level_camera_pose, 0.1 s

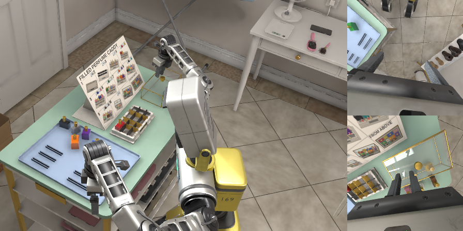R 79 1291 1664, -11 99 7, 64 1 77, 23. L -116 1100 761, 0 100 0, 4 0 -100, 110. Base. Camera 2207, 8 69 72, 99 -12 0
R520823666489599507564501577023 L471775440500600500504500400110 B500500500

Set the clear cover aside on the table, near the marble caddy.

R524824674489599509567500574023
